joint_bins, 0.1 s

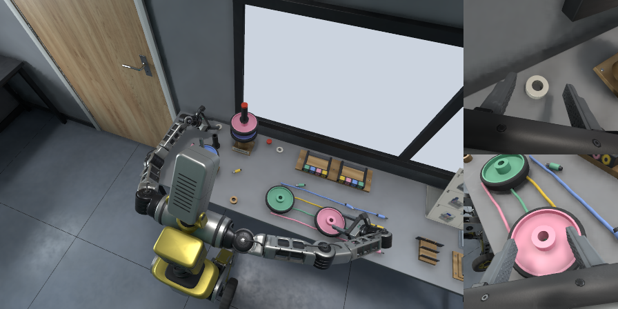R joints 103 81 -128 35 -21 102 -116, 350 -588 92, 31 72 -62, 92 -39 0, 69. L joints 57 30 -37 61 -106 57 -34, 685 209 62, 60 -51 -62, -65 -76 0, 65. Torso joints 242. Base. Camera -226 -314 1386, 48 22 -85, 38 -92 -2

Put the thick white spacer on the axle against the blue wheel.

128 128 128 128 128 128 128 160 129 124 127 120 129 125 123 152 128 128 128 128
